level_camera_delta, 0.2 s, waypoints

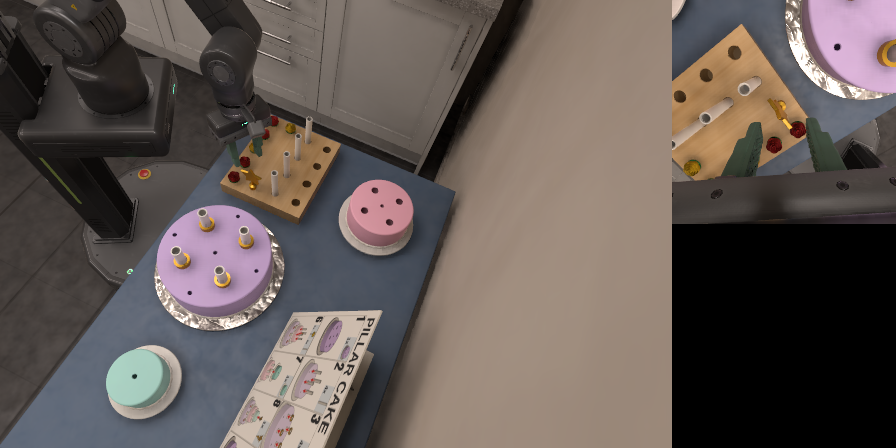R -114 696 526, 6 99 -9, -81 -1 -58, 41. Base. Camera 869, 9 88 47, 99 -11 0

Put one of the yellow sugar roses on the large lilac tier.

R500510560506500503498 B500501500
